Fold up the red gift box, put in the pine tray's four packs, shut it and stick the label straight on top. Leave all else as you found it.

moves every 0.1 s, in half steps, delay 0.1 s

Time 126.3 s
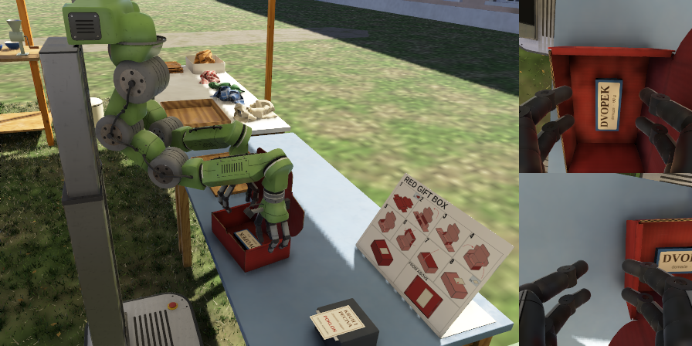C527 R517683498500600500451500587036t518474646i518526647m482526647r482474646e442630512 L489682553502600499587499550073t518545646i518456646m482455646r482544646e422635591

L418504610501452504500
L423504610501444504500
L441504614501440502500
L472504625501436502500
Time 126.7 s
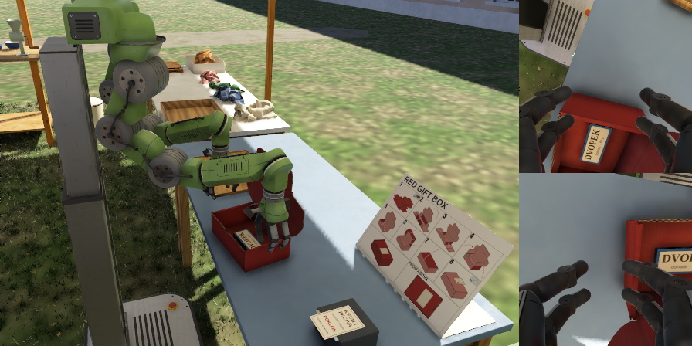C527 R517683498500600500451500587036t518474646i518526647m482526647r482474646e442630512 L472682576501600499568500573073t518545646i518455646m482455646r482545646e402637604

L500502632503436501500
L519502631503438503500e509502501
L529502630503440501500e530504502
L534500630503440501500e543500508
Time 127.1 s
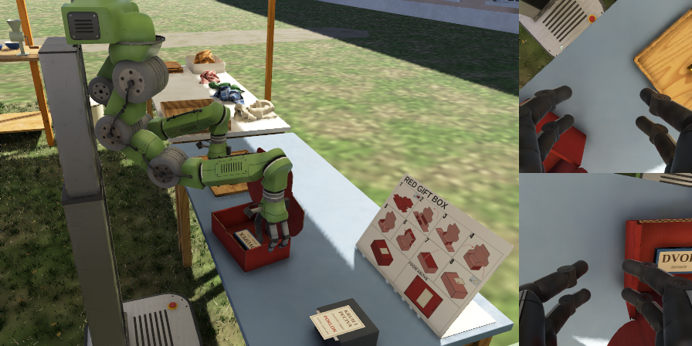C527 R517683498500600500451500587036t518474646i518526647m482526647r482474646e442631512 L471683602501600499529501596073t518545646i518455646m482455646r482545646e395636607

L534500632503438501500e550496516
L534500632502438499500e556496525
L531504629504438499500
L530510625504438499500
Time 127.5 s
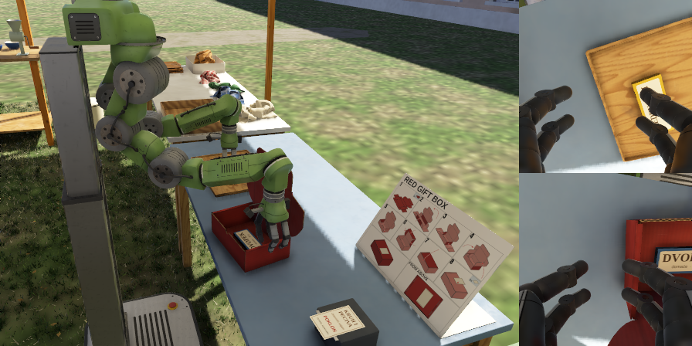C527 R517683498500600500451500587036t518474646i518526647m482526647r482474646e442631512 L479683629500600499486501599073t518545646i518455646m482455646r482545646e406636610

L525528601502450499500
L515550565502472499500
L504552530
L500528511
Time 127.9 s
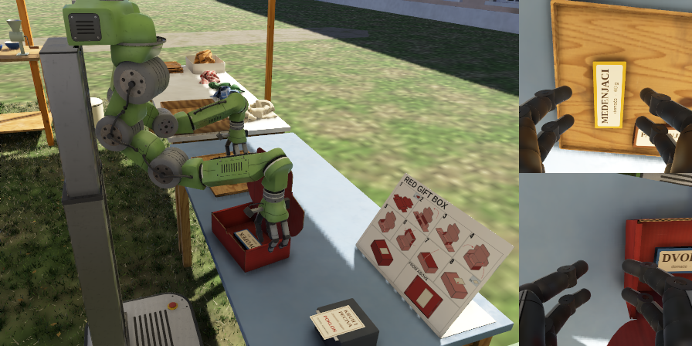C527 R517683498500600500451500587036t518474646i518526647m482526647r482474646e442631512 L484689650500600499453501588074t518545646i518455646m482455646r482545646e416636617

hold
hold
hold
hold
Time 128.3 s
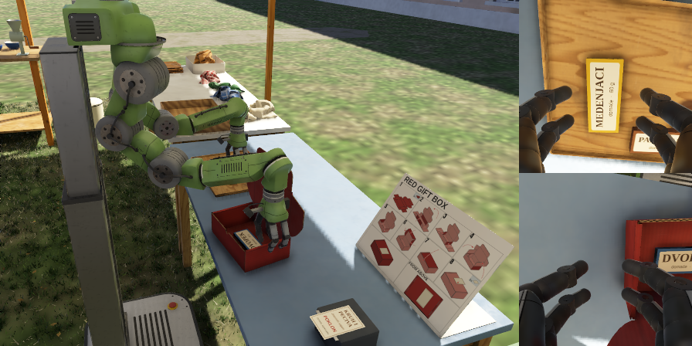C527 R517683498500600500451500587036t518474646i518526647m482526647r482474646e442631512 L484693652500600500453500588074t518545646i518455646m482455646r482545646e415637618

hold
R500500500 L499500498
R499500498
hold
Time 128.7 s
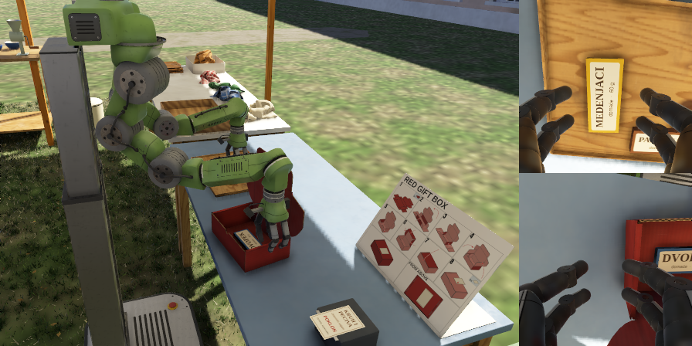C527 R518683498500600500451500587036t518474646i518526647m482526647r482474646e442631512 L484693652500600500453500588074t518545646i518455646m482455646r482545646e415637617

hold
hold
Re500490500 L508530506e510494505
L518562508t500497500i500503500m500503500r500497500
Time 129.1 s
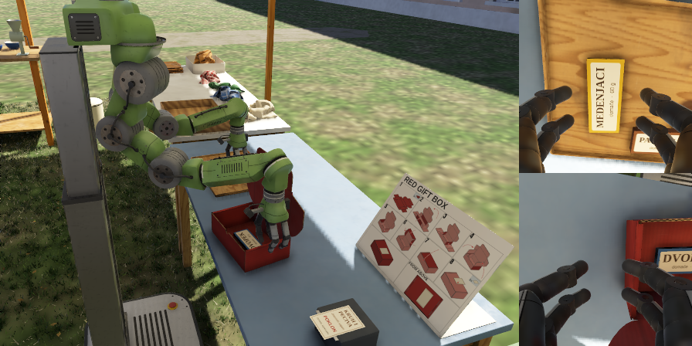C527 R518683498500600500451500587036t518474646i518526647m482526647r482474646e442631512 L485693651500600500453500588074t518545646i518455646m482455646r482545646e415637617

L521576512t500491500i500509500m500509500r500491500
L519570510t500488500i500512500m500512500r500488500
L512542509t500498500i500504500m500504500r500496500
L503514503t500493499i500510499m500510499r500490499
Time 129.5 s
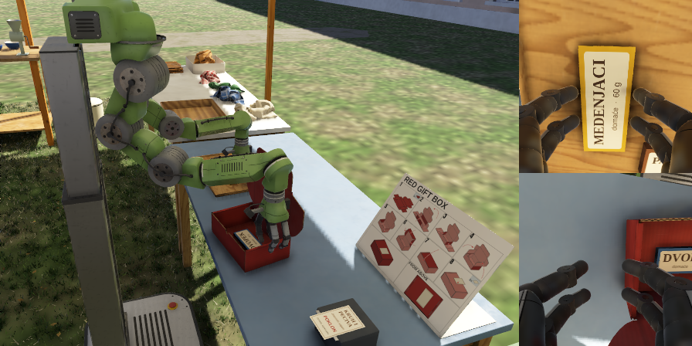C527 R518683498500600500451500587036t518474646i518526647m482526647r482474646e442630512 L489708654499600499453500588056t518536646i518464646m482464646r482536646e420638620

L497502499t500497500i500504500m500504500r500496500
Lt500491499i500512499m500512499r500488499
Lt500487497i500519496m500519496r500481496
L498500501500498500500t500485497i500521495m500521495r500479495
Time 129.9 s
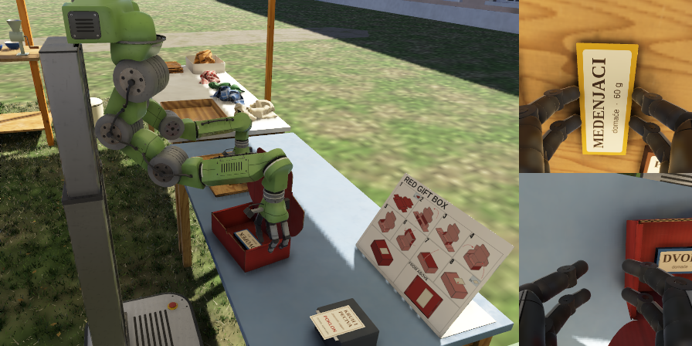C527 R517683498500600500451500587036t518474646i518526647m482526647r482474646e442630512 L489709654500600500453500588054t518535646i518465646m482465646r482535646e420638620

Lr500479495
hold
hold
L497464499
L494424496
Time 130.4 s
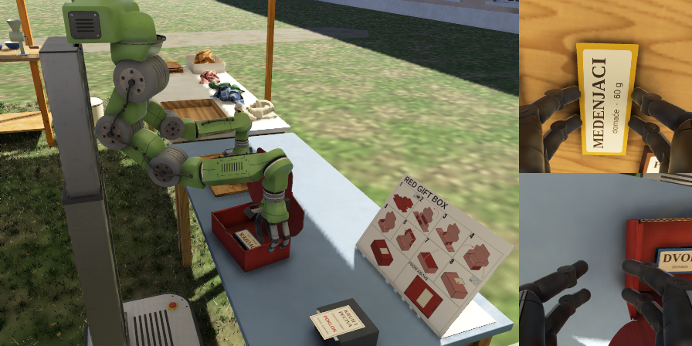C527 R518683498500600500451500587036t518474646i518526647m482526647r482474646e442630512 L489709654500600500452500588052t518534646i518466646m482466646r482534646e420638620

L485392486
L468386471500504500500
L461412433500524500500
L459450398499546503500
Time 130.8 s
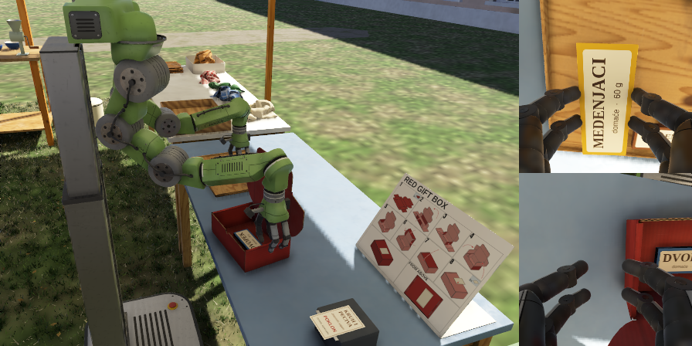C527 R518683498500600500451500587036t518474646i518526647m482526647r482474646e442630512 L486690651501600501453500588052t518534646i518466646m482466646r482534646e416635617

L459478374499558503500
L461492367499562503500
L462500365499564503500
L462500365498564501500
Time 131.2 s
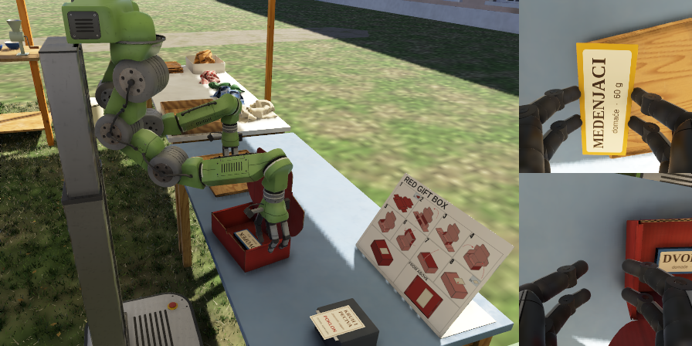C527 R517683498500600500451500587036t518474646i518526647m482526647r482474646e442630512 L478683627501600501489499599052t518534646i518466646m482466646r482534646e403634609

L460500364496564501500
L462500363496564501500
L474498363498564501500
L494498364498566501500
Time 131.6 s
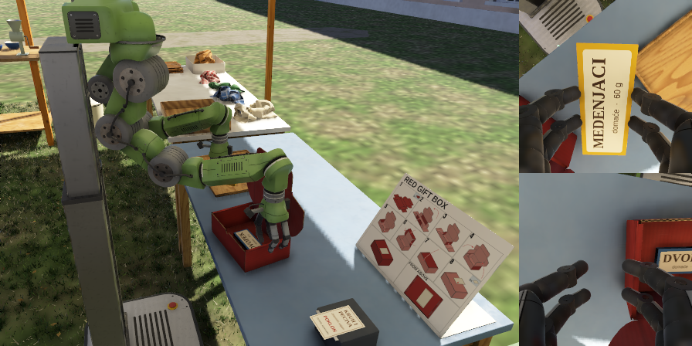C527 R518683498500600500451500587036t518474646i518526647m482526647r482474646e442630512 L470683598501600501535499594052t518534646i518466646m482466646r482534646e394634607

L528498371497566503500
L561496379497564503500
L577494383496558501500
L583496388497548499500
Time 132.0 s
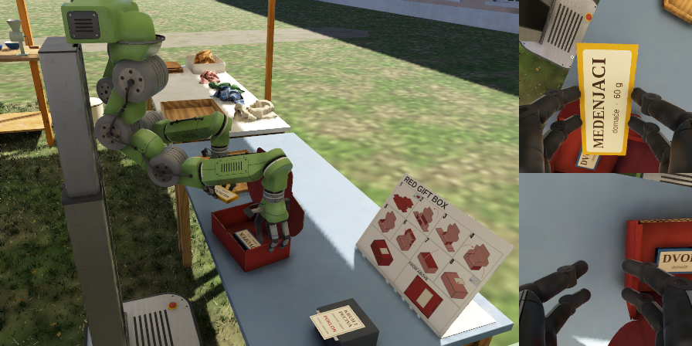C527 R517683498500600500451500587036t518474646i518526647m482526647r482474646e442630512 L475683572499600501573500568052t518534646i518466646m482466646r482534646e406634602

L580498391497528497500
L577500394
R496498501 L570516405
L560540419
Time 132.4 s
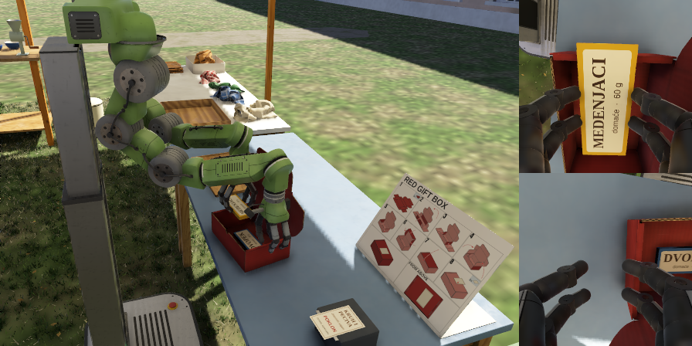C527 R518683498500600500451500587036t518474646i518526647m482526647r482474646e442630512 L492684548499600501587500550052t518534646i518466646m482466646r482534646e427629588

L535572449
L514592480
L501586497
L498564501
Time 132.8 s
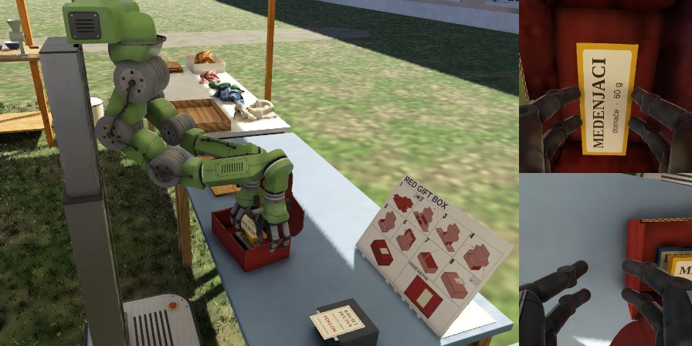C527 R518683498500600500451500587036t518474646i518526647m482526647r482474646e442630512 L501698537499600501587501550052t518534646i518466646m482466646r482534646e437627579

L496534501
L498512501499500498500
hold
hold
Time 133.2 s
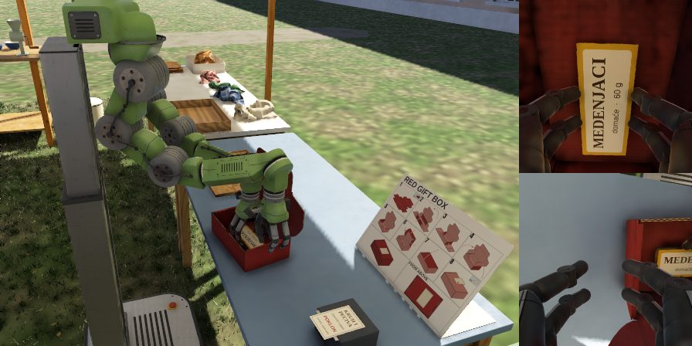C527 R518683498500600500451500587036t518474646i518526647m482526647r482474646e442630512 L501707537500600500587500550052t518534646i518466646m482466646r482534646e437629579

Lt500490498i500515497m500515497r500484497
Lt500497499i500505499m500505499r500495499
Lt500501500i500499500m500499500r500501500
Lt500501500i500499500m500499500r500501500
Lt500502500i500499500m500499500r500502500
Lt500502500i500498500m500498500r500502500
Lt500504500i500496500m500496500r500504500
hold
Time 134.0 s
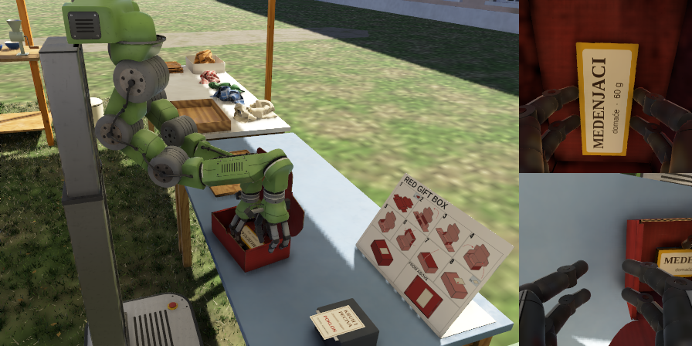C527 R518683498500600500451500587036t518474646i518526647m482526647r482474646e442630512 L501707537500600500587500550058t518537646i518463646m482463646r482537646e437629579

hold
hold
L496492501
L496462501
L496426501
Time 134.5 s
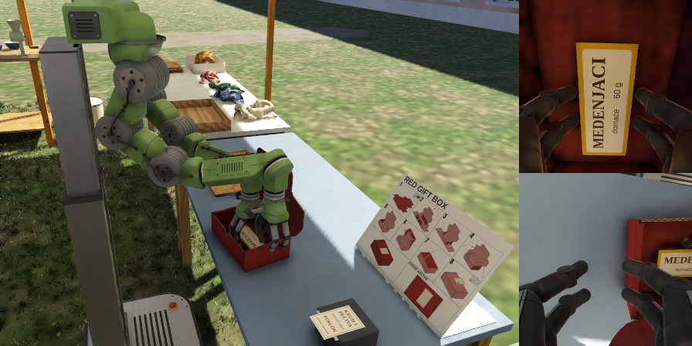C527 R518683498500600500451500587036t518474646i518526647m482526647r482474646e442630512 L501706537500600500587500550064t518540646i518460646m482460646r482540646e437629579

L493398509
L482392521t500503500i500497500m500497500r500503500
L456422556t500504500i500496500m500496500r500504500
L430462591
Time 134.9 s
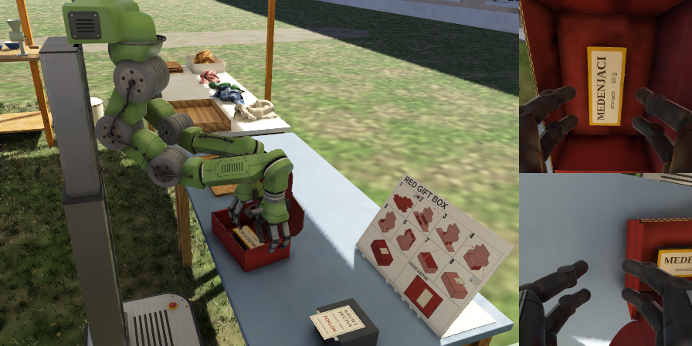C527 R518683498500600500451500587036t518474646i518526647m482526647r482474646e442630512 L499688539501600499587500550065t518541646i518460646m482460646r482540646e434627581

L417488606501496502500
L419496605501488502500
L423500600501466504500
L430502591501444504500
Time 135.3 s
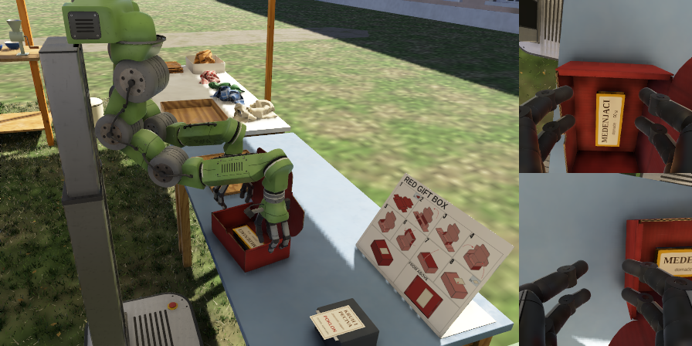C527 R518683498500600500451500587036t518474646i518526647m482526647r482474646e442630512 L484682559502600499585499553071t518544646i518456646m482456646r482544646e416632595

L435504587503434503500
L440504587503430503500
L456502592501430502500
L477502597501430502500
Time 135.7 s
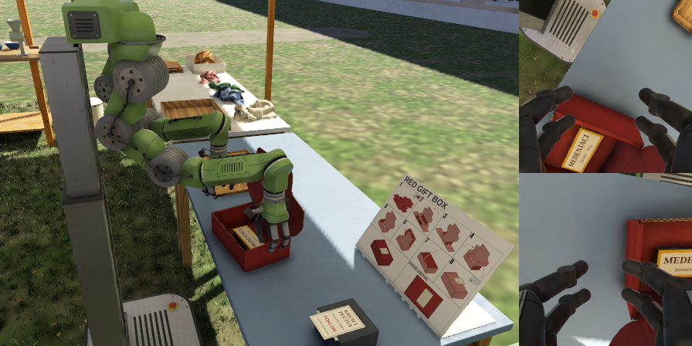C527 R518683498500600500451500587036t518474646i518526647m482526647r482474646e442630512 L471683577500600500554500584071t518544646i518456646m482456646r482544646e399632605

L500502600501430502500
L517500602503430501500
L526500603503430501500
L529500604502430499500
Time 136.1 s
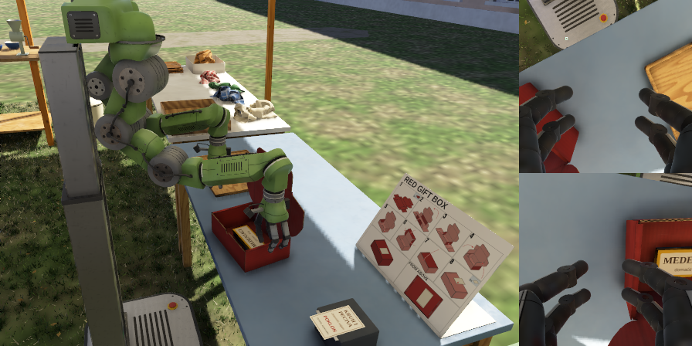C527 R517683498500600500451500587036t518474646i518526647m482526647r482474646e442630512 L470683598500600499506501600071t518544646i518456646m482456646r482544646e394630607

L531500604502430499500
L529498604502430499500
L529498604502430499500
L528498607504430499500
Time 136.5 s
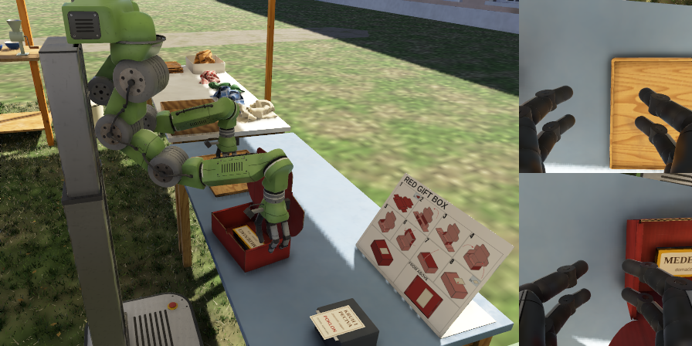C527 R518683498500600500451500587036t518474646i518526647m482526647r482474646e442630512 L477683619500600499457501590071t518544646i518456646m482456646r482544646e401629608

L529498606504430499500
L529500604502430499500
L529500604502432499500
L529498604502430499500
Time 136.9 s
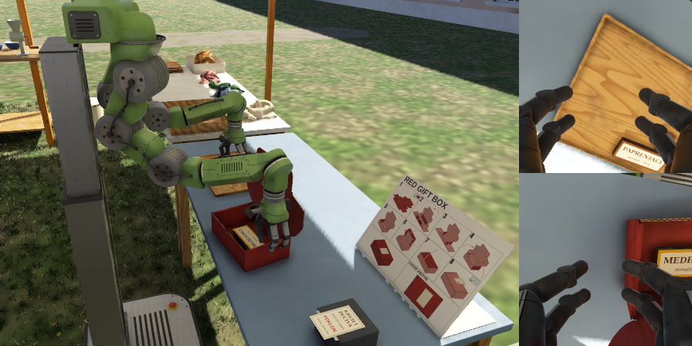C527 R518683498500600500451500587036t518474646i518526647m482526647r482474646e442630512 L483683641500600499418500558071t518544646i518456646m482456646r482544646e412627614

L529498604502430499500
L529498604502430499500
L529498604502430499500
L529498604504430499500
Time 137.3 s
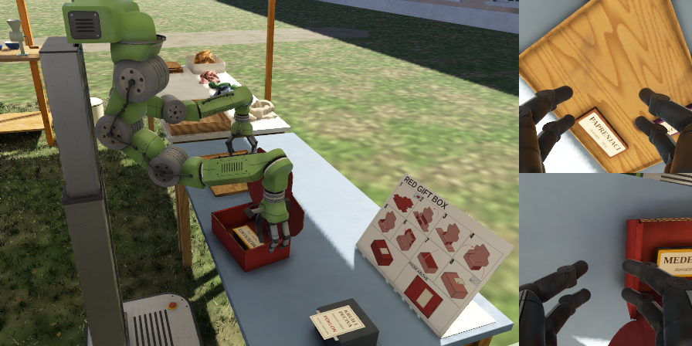C527 R518683498500600500451500587036t518474646i518526647m482526647r482474646e442630512 L490683663499600499401500511071t518544646i518456646m482456646r482544646e424623624

L527506599504430499500
L522518586502436499500
L515538560502458499500
L508552535504482499500
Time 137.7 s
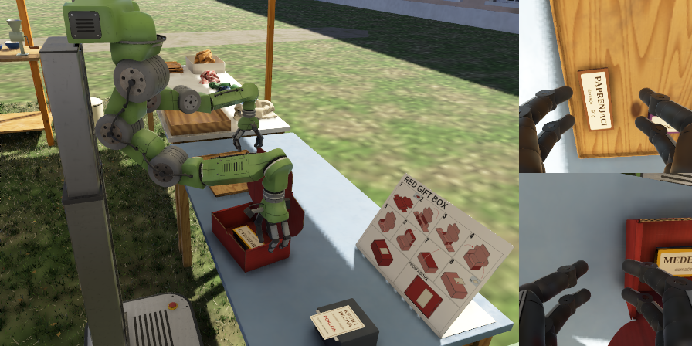C527 R518683498500600500451500587036t518474646i518526647m482526647r482474646e442630512 L496686683499600499407499463071t518544646i518456646m482456646r482544646e435617638

L503538514
L499514503
L497500499501500497500
hold
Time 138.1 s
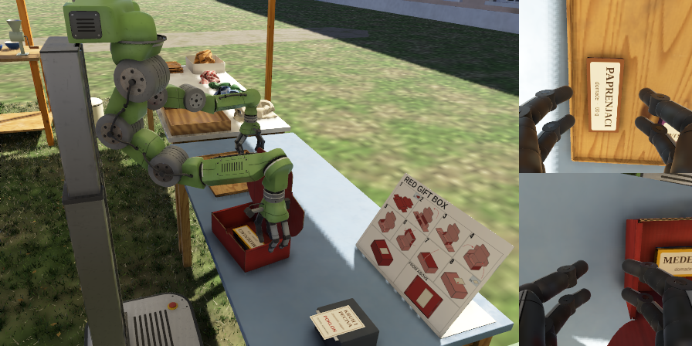C527 R518683498500600500451500587036t518474646i518526647m482526647r482474646e442630512 L497693688499600500411499455071t518544646i518456646m482456646r482544646e438617641

hold
L487530511t500501500i500499500m500499500r500502500
L478560521t500497500i500503500m500503500r500497500
L478576521t500491500i500509500m500509500r500491500
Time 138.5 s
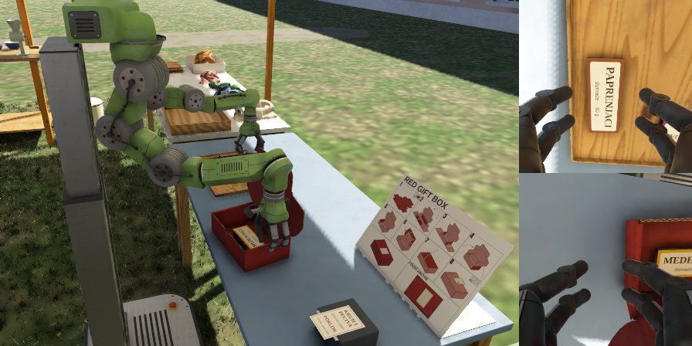C527 R518683498500600500451500587036t518474646i518526647m482526647r482474646e442630512 L496695689500600500411500455072t518544646i518456646m482456646r482544646e437618641

L485570516t500488500i500512500m500512500r500488500
L492546507t500496500i500506500m500506500r500494500
Lt500499500i500501500m500501500r500499500
Lt500500501i500500501m500500501r500499500
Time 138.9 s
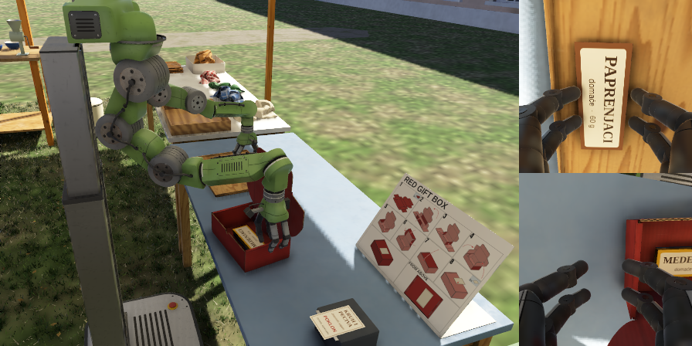C527 R518683498500600500451500587036t518474646i518526647m482526647r482474646e442630512 L494707693501600500411501455053t518534646i518465646m482466646r482535646e438621645

L490512497t500493499i500508500m500508500r500491499
Lt500488498i500516498m500516498r500483497
Lt500485496i500522495m500522495r500479495
Lt500492499i500515498m500515498r500488498
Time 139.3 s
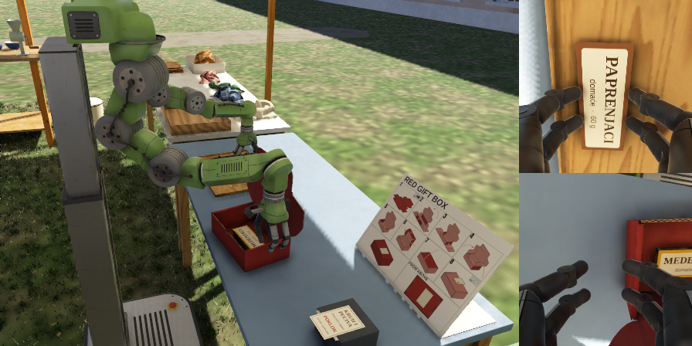C527 R518683498500600500451500587036t518474646i518526647m482526647r482474646e442630512 L494707693502600501411502455048t518531646i518467646m482467646r482531646e438621645

Li500512498m500512498
Lt500497500
Lt500499500i500508499m500508499r500494499
L490514495t500502501i500505500m500505500r500497500
L494500496t500503501i500503500m500503500r500499500
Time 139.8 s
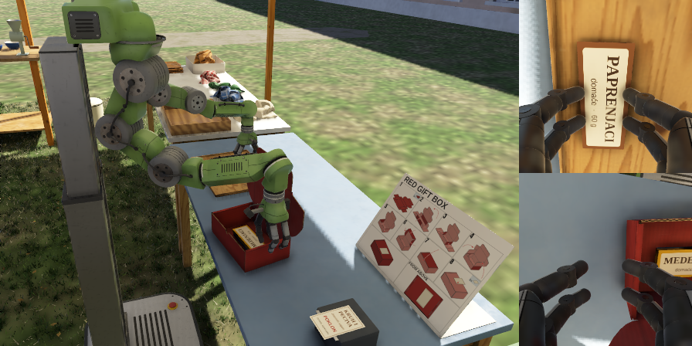C527 R518683498500600500451500587036t518474646i518526647m482526647r482474646e442630512 L494707693501600501411501455040t518526645i518469646m482469646r482528645e438620645

L497488499
L498484501t500506501i500499500m500499500r500502500
L498486501500502500500t500510501i500492501m500492501r500508501
Lt500513501i500487501m500488501r500512501
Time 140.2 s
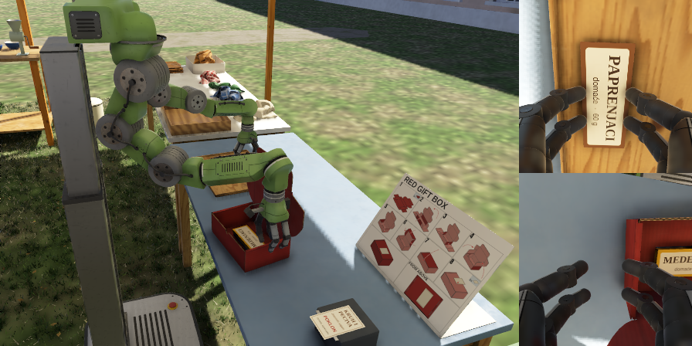C527 R518683498500600500451500587036t518474646i518526647m482526647r482474646e442630512 L494705693500600500411500455044t518530646i518470646m482470646r482530646e438620645

Lt500510500m500489500
Lr500507500
hold
hold
